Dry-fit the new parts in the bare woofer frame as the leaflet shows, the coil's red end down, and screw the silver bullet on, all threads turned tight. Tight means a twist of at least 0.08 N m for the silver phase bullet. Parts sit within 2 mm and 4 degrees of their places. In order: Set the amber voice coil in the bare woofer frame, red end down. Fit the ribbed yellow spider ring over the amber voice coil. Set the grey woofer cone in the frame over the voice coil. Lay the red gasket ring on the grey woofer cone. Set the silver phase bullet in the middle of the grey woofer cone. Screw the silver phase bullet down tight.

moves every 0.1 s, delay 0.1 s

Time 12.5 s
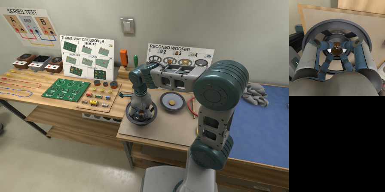C549 R498647351500600500577500564034t500474657i526500656m500527657r473500657e547554307

Rt500503499i495500498m500493497r506500497
R500498500t500499500i501500500m500499500r501500500
R501494500501500501500t500498500i502500500m500502500r498500500
R501488500t500496500i504500500m500504500r496500500
R500477499502500502500t500496500i504500500m500505500r495500500
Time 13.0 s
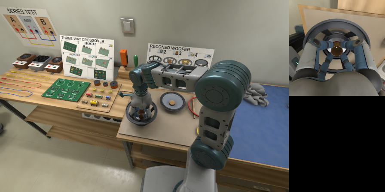C549 R498645351499600501577500564039t500471657i529500656m500529657r471500657e548553306

R502469499503500503500
R514468495507502505500t500497500i503500500m500503500r497500500
R528473491510505506500m500502500
R539483487513506507500i502500500m500502500r498500500
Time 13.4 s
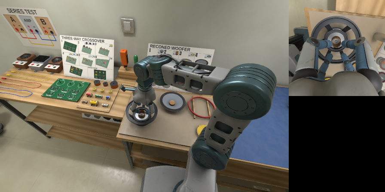C549 R504632350492599511579499561047t500467657i533500657m500533657r467500657e561551295

R543492486514507507500t500499501i502500501
R545497486514508508500
R546498486513508508500e561511459
R546498486513507509500e558512459
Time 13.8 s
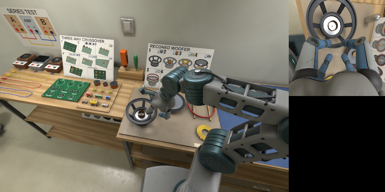C549 R523629344483593533586497551050t500466658i535500657m500534657r466500657e587554277

R545498486513507509500e553511457
R546500485509508507500e538506450
R547504485503508504500e518501444
R545510486494507500500e491495453
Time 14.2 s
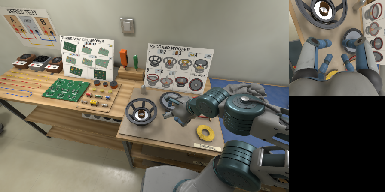C549 R542630338479585548591500541050t500466658i535500658m500534657r465500657e603557256

R543514488487507497500e474489471
R542516490484507495500e473488489
R542517490484507494500
R543517489484507494500
